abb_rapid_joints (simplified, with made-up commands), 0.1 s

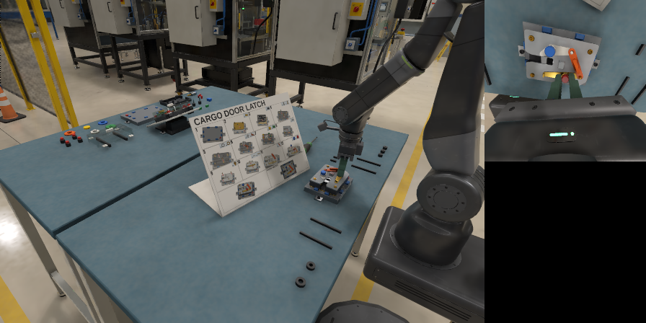R joints 11 21 121 0 38 -24, 333 -118 67, 0 0 -100, 23 -97 0, 14. Torso joints 487. Base. Camera 174 696 553, 49 -71 -52, -82 -58 2
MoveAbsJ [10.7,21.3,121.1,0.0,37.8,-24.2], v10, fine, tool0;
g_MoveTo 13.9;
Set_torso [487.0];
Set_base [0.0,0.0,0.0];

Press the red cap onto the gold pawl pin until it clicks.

MoveAbsJ [10.7,21.3,121.1,0.0,37.6,-24.1], v10, fine, tool0;
g_MoveTo 28.9;
Set_base [0.0,-0.1,0.0];
